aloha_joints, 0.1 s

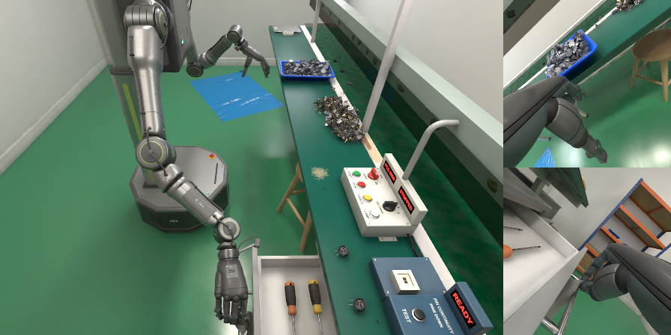R joints 2 45 47 -29 -45 100, 376 -941 549, 0 -48 -88, 18 -86 47, 0, tips 20 52 147, 24 67 148, 2 58 149, -15 57 145, -33 60 130. L joints -1 21 138 16 -98 15, 455 321 744, 0 0 -100, -100 0 0, 114, tips 18 13 147, 25 -124 148, 5 -125 149, -15 -125 145, -33 -123 122. Torso joints 640. Camera 396 -1269 1411, 2 75 -66, 100 -2 1
[-0.016, 0.358, 2.413, 0.287, -1.712, 0.263, 1.00, 0.018, 0.013, 0.147, 0.025, -0.124, 0.148, 0.005, -0.125, 0.149, -0.015, -0.125, 0.145, -0.033, -0.123, 0.122, 0.033, 0.784, 0.815, -0.509, -0.793, 1.749, 0.00, 0.020, 0.052, 0.147, 0.024, 0.067, 0.148, 0.002, 0.058, 0.149, -0.015, 0.057, 0.145, -0.033, 0.060, 0.130, 0.640]

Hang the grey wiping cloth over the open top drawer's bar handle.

[-0.016, 0.358, 2.413, 0.287, -1.711, 0.263, 1.00, 0.018, 0.013, 0.147, 0.025, -0.124, 0.148, 0.005, -0.124, 0.149, -0.015, -0.125, 0.145, -0.033, -0.123, 0.122, 0.013, 0.769, 0.783, -0.552, -0.759, 1.804, 0.00, 0.023, 0.086, 0.128, 0.024, 0.049, 0.141, 0.006, 0.047, 0.143, -0.015, 0.058, 0.145, -0.033, 0.060, 0.130, 0.640]
